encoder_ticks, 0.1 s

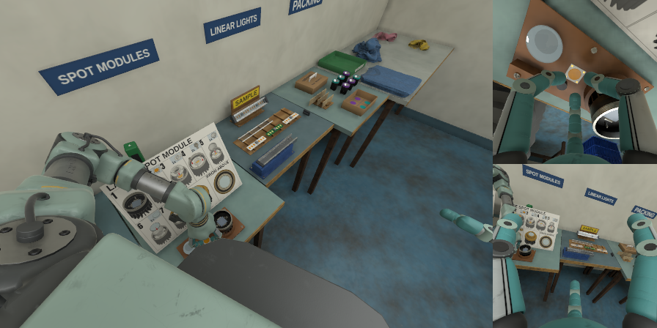R joints 16 29 31 132 -105 102 -131, 387 -219 485, 43 90 -8, 87 -44 -22, 142, tips 0 -82 147, 71 41 147, -71 41 147. L joints 54 58 -107 125 65 -78 -33, 271 273 43, 0 0 -100, 72 69 0, 30, tips 0 23 146, 20 -11 147, -20 -11 147. Torso joints 486. Base. Head 25 50. Camera 94 33 757, 58 27 -77, 42 -91 0
2231,2380,2405,3550,848,3213,562,142,0,-82,147,71,41,147,-71,41,147,2660,2706,825,3469,2785,1164,1667,30,0,23,146,20,-11,147,-20,-11,147,486,0,0,2048,2333,2616

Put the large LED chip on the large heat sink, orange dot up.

2231,2380,2405,3550,849,3213,562,142,0,-82,147,71,41,147,-71,41,147,2640,2694,824,3440,2762,1186,1659,30,0,23,146,20,-11,147,-20,-11,147,486,0,0,2048,2333,2616
